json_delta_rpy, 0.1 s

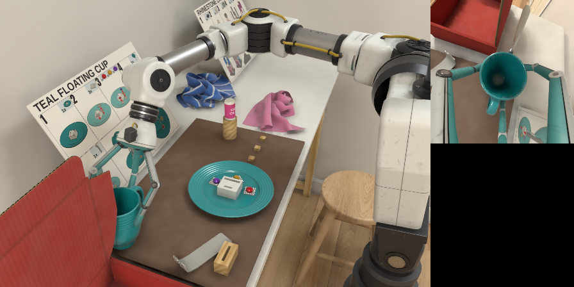R 553 233 88, -1 60 -80, 99 -12 -10, 91, tips 0 -51 199, 44 28 199, -45 27 199. Base. Camera 106 698 689, 35 -74 -57, -90 -43 0

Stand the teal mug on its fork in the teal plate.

{"arm": {"position": {"x": 0.2, "y": 0.1, "z": 9.4}, "grip": 0.43}}
